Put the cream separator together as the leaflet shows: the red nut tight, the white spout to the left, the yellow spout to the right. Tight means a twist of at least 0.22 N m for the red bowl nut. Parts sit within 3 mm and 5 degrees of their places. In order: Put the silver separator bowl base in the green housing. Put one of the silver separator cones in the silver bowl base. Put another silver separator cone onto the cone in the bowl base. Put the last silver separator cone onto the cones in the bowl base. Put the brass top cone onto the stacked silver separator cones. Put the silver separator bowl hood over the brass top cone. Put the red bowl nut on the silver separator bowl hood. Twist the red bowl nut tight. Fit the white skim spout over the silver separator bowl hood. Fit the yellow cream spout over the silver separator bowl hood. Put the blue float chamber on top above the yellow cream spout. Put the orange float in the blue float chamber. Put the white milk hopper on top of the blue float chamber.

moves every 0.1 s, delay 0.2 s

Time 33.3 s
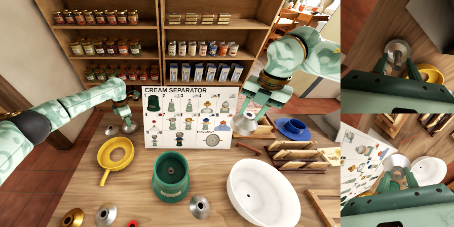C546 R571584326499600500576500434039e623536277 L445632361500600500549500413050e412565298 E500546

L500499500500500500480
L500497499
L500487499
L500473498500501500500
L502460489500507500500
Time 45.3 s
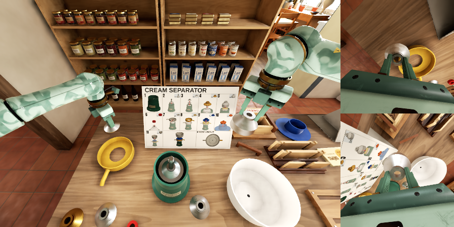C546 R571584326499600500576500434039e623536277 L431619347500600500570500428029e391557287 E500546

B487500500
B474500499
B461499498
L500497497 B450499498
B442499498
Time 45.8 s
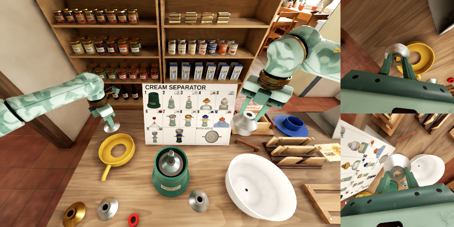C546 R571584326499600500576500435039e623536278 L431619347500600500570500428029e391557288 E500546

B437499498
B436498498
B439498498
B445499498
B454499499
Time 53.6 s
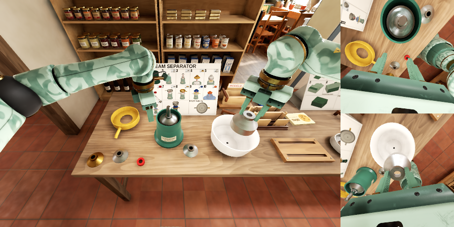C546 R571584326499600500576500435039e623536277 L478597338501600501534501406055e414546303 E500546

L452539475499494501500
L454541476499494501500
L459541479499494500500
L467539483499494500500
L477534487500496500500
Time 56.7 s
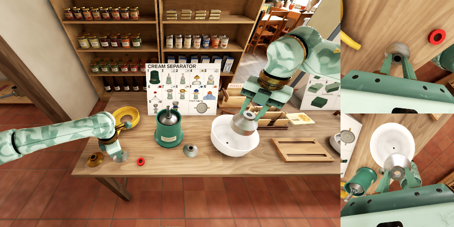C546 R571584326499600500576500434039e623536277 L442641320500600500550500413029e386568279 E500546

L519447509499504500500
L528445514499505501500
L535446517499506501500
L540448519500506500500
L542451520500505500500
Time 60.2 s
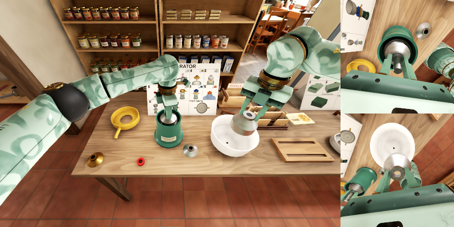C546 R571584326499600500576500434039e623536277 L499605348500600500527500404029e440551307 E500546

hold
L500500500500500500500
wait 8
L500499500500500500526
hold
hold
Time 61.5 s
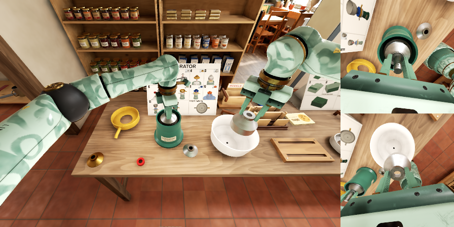C546 R571584326499600500576500434039e623536277 L499605349500600500527500404029e440551307 E500546

L500500499
L500494499
L500484499
L500470499
L500456498500501500500
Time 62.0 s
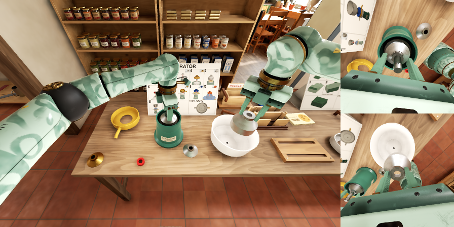C546 R571584326499600500576500434039e623536277 L499603348500600500527500404055e440551307 E500546

L509455492500503500500
L524467481500505500500
L535492472500507501500
L539519469500508501500
L537540471499508500500
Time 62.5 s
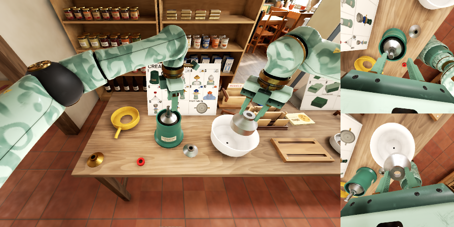C546 R571584326499600500576500434039e623536277 L506585343500600501521501402055e442539308 E500546

L532550474499507499500
L526555478500507499500
L520558482500507500500
L515558487500507500500
L509554492501506499500
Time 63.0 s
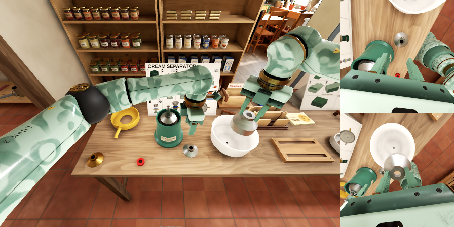C546 R571584326499600500576500434039e623536277 L521606331499600500509500400055e454551306 E500546

L504544495501505499500
L501532498
L500521500
L499512500
L499505500
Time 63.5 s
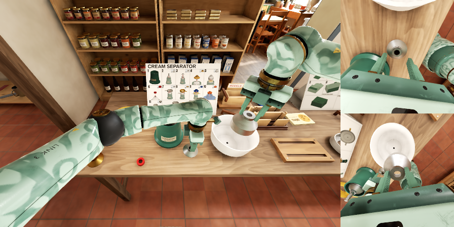C546 R571584326499600500576500434039e623536277 L526632327499600500500500400055e460567301 E500546

hold
hold
hold
L500503500
L500506500
L500509500
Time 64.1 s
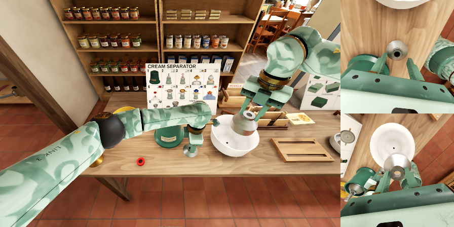C546 R571584326499600500576500434039e623536277 L526634327500600500500500400055e460569300 E500546

L500512500
L500513500
L500512500
L500509500
L500506499
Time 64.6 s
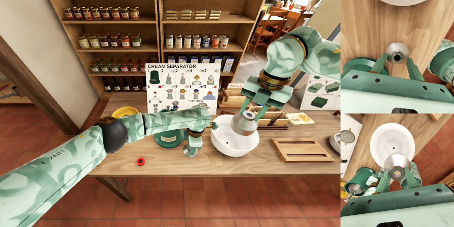C546 R571584326499600500576500434039e623536277 L526640327500600500500500400055e461572298 E500546

hold
hold
hold
L500499500500500500460
L500499500500500500460
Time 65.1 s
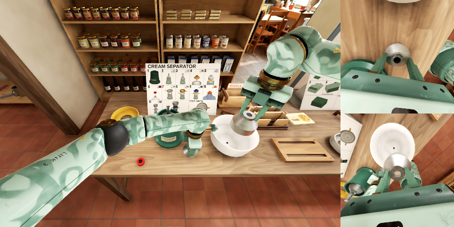C546 R571584326499600500576500435039e623536277 L526643327500600500500500400055e462573297 E500546

L500499500500500500460
L499504499500500500490
L499498499500500500490
L499487499499500500490
L499470500
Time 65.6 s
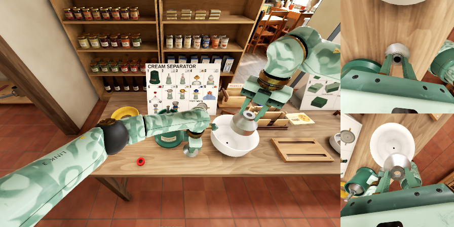C546 R571584326499600500576500434039e623536277 L526642327500600500500500400029e462573298 E500546

L499455500
L498446501
L497441502
L495439503
L494437505
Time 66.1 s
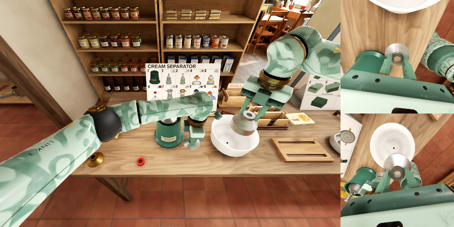C546 R571584326499600500576500435039e623536277 L526625328500600500500500400029e458564302 E500546

L490438508
L487439511
L481443514
L474447520
L466461526
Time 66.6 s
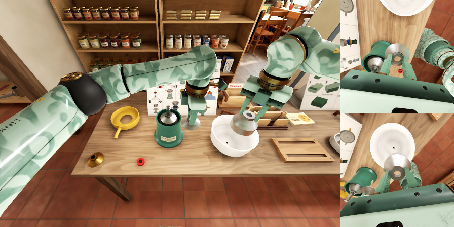C546 R571584326499600500576500434039e623536277 L521590332500600500499500400029e454545306 E500546

L459480532
L461503531
L470523524
L482531513
L493528505
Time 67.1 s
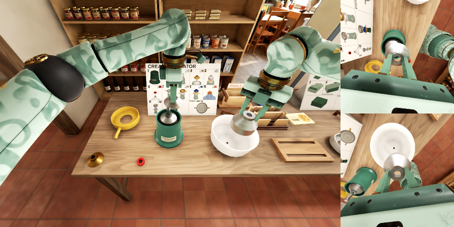C546 R571584326499600500576500434039e623536277 L503580346500600499500499400029e444536307 E500546

L498519500
L500510499
L500504499
hold
hold
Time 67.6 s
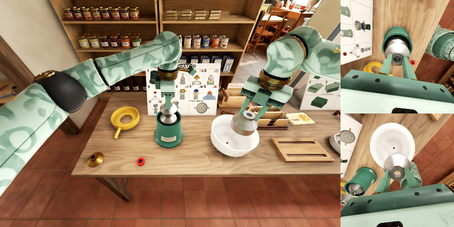C546 R571584326499600500576500434039e623536277 L500590349500600500500500400029e441544307 E500546

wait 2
L500500499
L500501499
L499502499501500500500
L499503499
L500505499
L500507500
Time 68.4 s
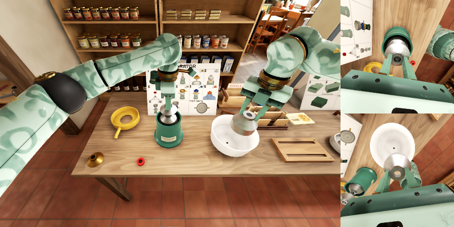C546 R571584326499600500576500434039e623536277 L500591348500600500500500400029e441545307 E500546

L500511500
L500515499
L500518499
L500517499
L500514500
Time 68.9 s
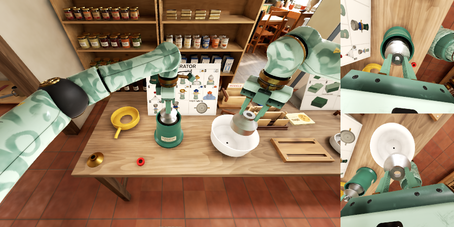C546 R571584326499600500576500434039e623536277 L500597349500600500500500400029e441548307 E500546

L500509499
L500505499
hold
hold
L500501500500500500526
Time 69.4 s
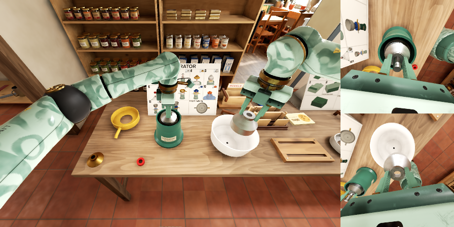C546 R571584326499600500576500434039e623536277 L500603349500600501500501400029e441552307 E500546

hold
hold
hold
L499492499
L500480499
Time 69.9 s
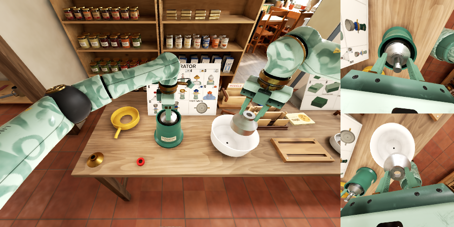C546 R571584326499600500576500434039e623536277 L500604349500600500500500400055e441553307 E500546

L496469498
L489461495500498500500
L473470489500496500500
L454490482499493500500
L441509478499490500500
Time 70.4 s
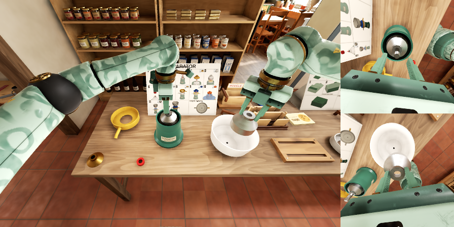C546 R571584326499600500576501434039e623536277 L497590347500600501501501400055e438546307 E500546

L437518476499489500500
L438522476499490500500e440516476
L440524476499490500500
L441526476499490501500
L440528476499490501500
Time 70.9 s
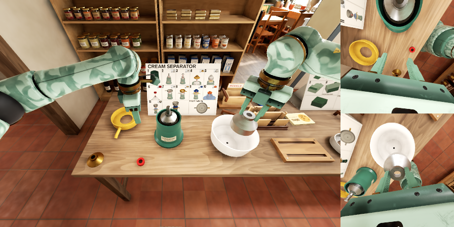C546 R571584326499600500576500434039e623536277 L470595337500600501517501401055e408547300 E500546

L441530477499490501500
L442531477499490500500
L444532477499490500500
L445533478500490500500
L450534480500490501500
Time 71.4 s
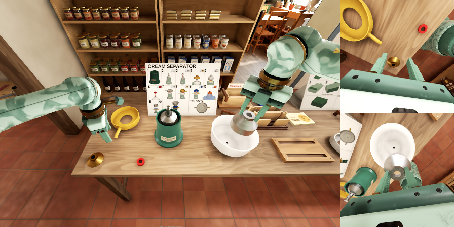C546 R571584326499600500576501434039e623536277 L436612324500600501536500407055e383555280 E500546

L457534483500491501500
L470531488500494500500
L483526493500497500500
L494519497
L499511499
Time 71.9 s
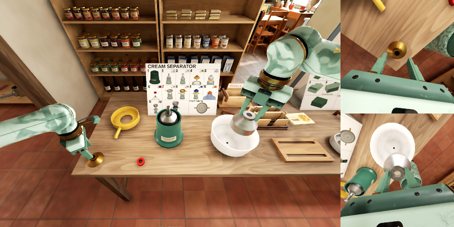C546 R571584326499600500576500434039e623536277 L414629316500600500549500413055e371557261 E500546

L500505500
hold
hold
hold
L501503499
L501506499499499500500
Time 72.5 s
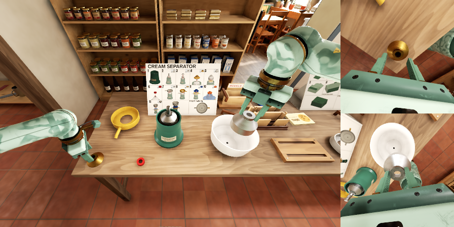C546 R571584326499600500576500434039e623536277 L413634316500600501550501413055e371559260 E500546

L501510499
L501513499
L501514499
L500513499
L500509500
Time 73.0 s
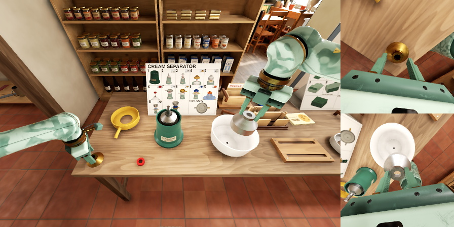C546 R571584326499600500576500435039e623536277 L414639316500600499550500414055e372561261 E500546

L500506500
hold
hold
hold
L500499499500500500460
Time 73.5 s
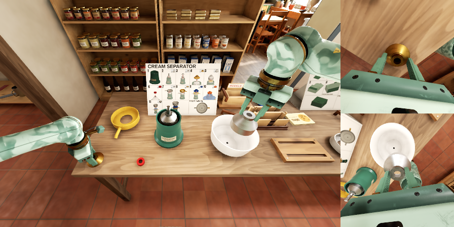C546 R571584326499600500576500434039e623536277 L414642316500600500550500414055e373563262 E500546

L500499499500500500460
L500500500500500500460
L499504499500500500490
L499504500500500500490
L499504500500500500490
L499497500500500500490
L499486500
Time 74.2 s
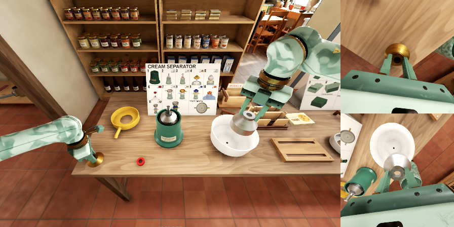C546 R571584327499600500576501434039e623536277 L414642316500600500550500414029e373563262 E500546

L506472502500501500500
L516461505500504500500
L528457510499506500500
L538457515499508500500
L544458518500508500500
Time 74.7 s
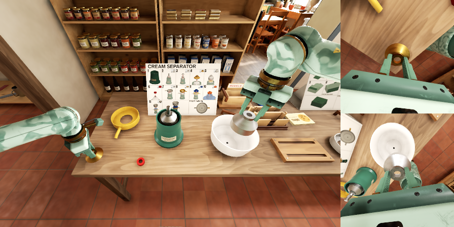C546 R571584326499600500576500434039e623536277 L418629317500600500547500412029e372560262 E500546

L546459518500509500500
L547461518500509500500
L548463518500508500500
L549464519500508500500
L549465519500509500500
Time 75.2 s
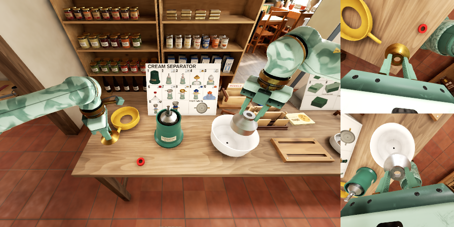C546 R571584326500600500576500434039e623536277 L439610325500600500535500406029e383555280 E500546

L549467519500509500500
L550468519501508499500
L552470519501508499500
L552471519501509500500
L553474520500509500500
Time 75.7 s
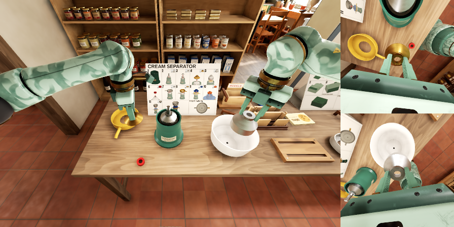C546 R571584326500600500576500434039e623536277 L468591337500600499518499402029e404545298 E500546

L555478521501508499500
L550491519501508499500
L541507515501507499500
L527519510501504499500
L512522505
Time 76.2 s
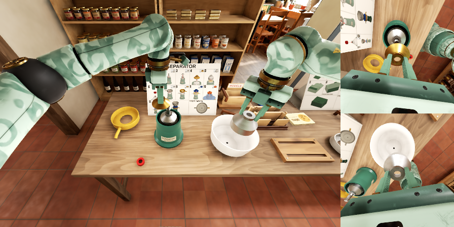C546 R571584326499600500576500434039e623536277 L495581347499600499503499400029e433538307 E500546

L502518501
L498512499
L498506499500501500500
hold
hold
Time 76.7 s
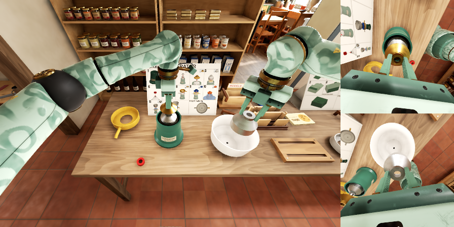C546 R571584326499600500576500435039e623536277 L500590349500600500501500400029e441544307 E500546

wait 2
L500501499
L500502499
L500502499
L499503499
L499506499
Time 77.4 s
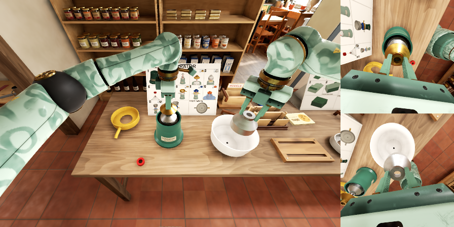C546 R571584326499600500576500434039e623536277 L500591349500600500500500400029e441544307 E500546

L500510499
L500514499
L500516499
L500515499
L500512500
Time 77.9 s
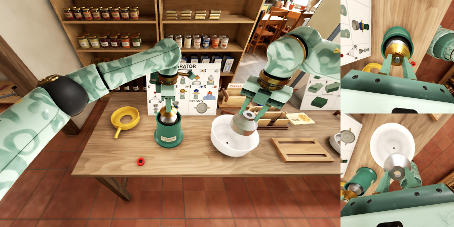C546 R571584326499600500576500434039e623536277 L500596349500600499500499400029e441547307 E500546

L500508500501500500500
L500504499
hold
L500501500
hold
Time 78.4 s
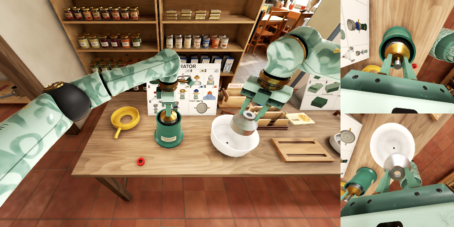C546 R571584326499600500576500434039e623536277 L500601349500600500500500400029e441551307 E500546

hold
L500499500
hold
hold
hold
L500500499500500500521
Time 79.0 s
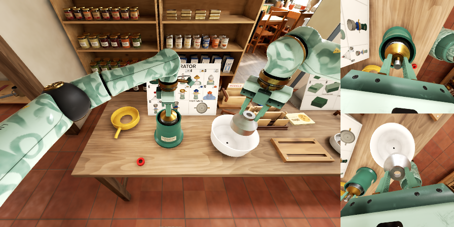C546 R571584326499600500576500434039e623536277 L500601349500600500500500400029e441551307 E500546

hold
hold
hold
R496498500 L500496500
R485495504500499500500 L499487500
R472491508500498500500 L498476498500498500500
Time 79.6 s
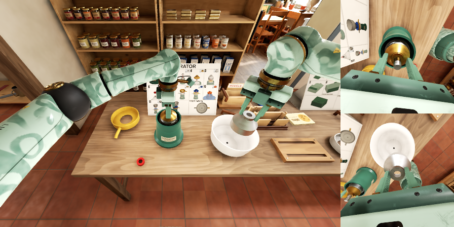C546 R571584326499600500576500434039e623536277 L500601349500600500500500400050e441551307 E500546

R458487512500497500500 L495466496500495500500
R448485514501496500500 L488467491500489500500
R442484516501495500500 L474484480500480500500
R439484517500495500500 L462503470500472500500
R436484518500495500500 L457517467500469500500
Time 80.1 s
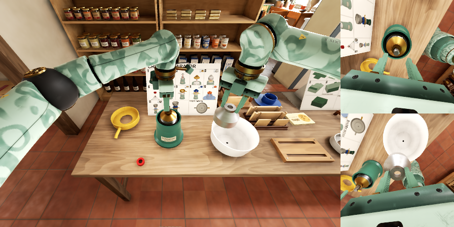C546 R554579331500600500578500438039e611533288 L497589347500600500508500400050e437543307 E500546

R436486518501495500500 L460522468499470500500
R436488518501495500500 L465523471499473500500
R437492519501495501500 L470521475499477500500
R436499519501496501500 L477517481499482500500
R446510516501496500500 L485511488499488500500
